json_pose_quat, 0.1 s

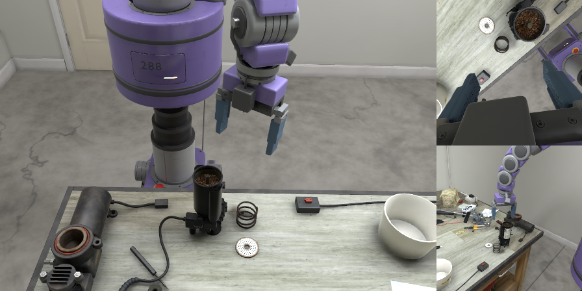R 532 226 242, 4 -5 -100, -50 -87 2, 94. Camera 1060 181 677, -75 -1 -66, -3 100 3
{"arm": {"position": [0.532, 0.226, 0.242], "rotation": [0.019, 0.966, -0.257, 0.028], "gripper": 0.094}}

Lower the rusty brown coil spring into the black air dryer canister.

{"arm": {"position": [0.533, 0.232, 0.197], "rotation": [0.022, 0.942, -0.332, 0.039]}}
